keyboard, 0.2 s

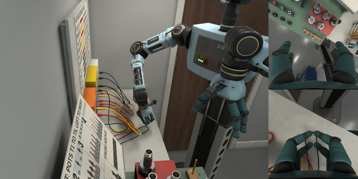R 123 781 980, 25 95 17, 56 0 -83, 3, tips 19 -10 131, 19 9 131, -19 9 131, -19 -9 131. L 257 342 458, 0 100 0, -60 0 80, 112, tips 19 66 131, 19 -66 131, -19 -66 131, -19 66 131. Base. Camera 1646, 3 49 87, 100 -5 0

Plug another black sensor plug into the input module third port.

R> a3 f15 w4
